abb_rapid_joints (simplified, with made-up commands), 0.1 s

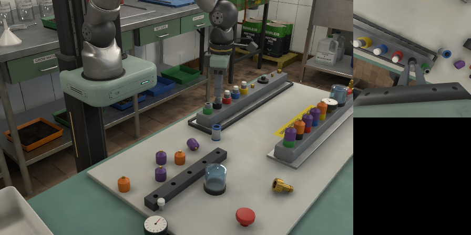R joints -3 26 6 107 -4 48 -19, 524 64 111, 0 0 -100, 50 -87 0, 14. Torso joints 530. Camera 1079 -722 542, -59 65 -48, 74 68 0
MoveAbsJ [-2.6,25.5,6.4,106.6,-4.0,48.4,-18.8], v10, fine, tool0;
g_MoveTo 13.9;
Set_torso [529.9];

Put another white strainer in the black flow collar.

MoveAbsJ [-2.6,26.1,6.3,106.9,-4.1,47.6,-18.7], v40, fine, tool0;
g_MoveTo 0.0;
